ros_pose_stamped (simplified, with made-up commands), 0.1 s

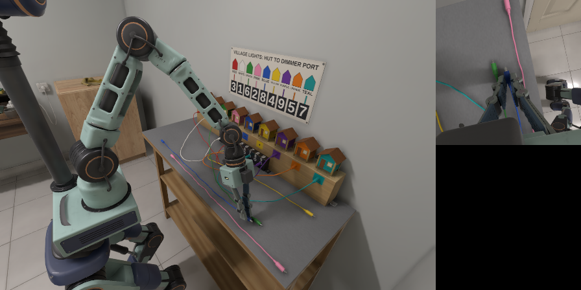R 400 -283 41, 3 -35 -94, -99 -10 0, 11. Base. Camera 51 -600 598, 49 69 -53, 82 -57 2
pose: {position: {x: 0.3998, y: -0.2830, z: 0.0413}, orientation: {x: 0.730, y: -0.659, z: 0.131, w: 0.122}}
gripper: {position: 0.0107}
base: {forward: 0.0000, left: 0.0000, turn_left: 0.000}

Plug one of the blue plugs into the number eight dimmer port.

pose: {position: {x: 0.4154, y: -0.2751, z: 0.0713}, orientation: {x: 0.774, y: -0.607, z: 0.139, w: 0.112}}
gripper: {position: 0.0000}
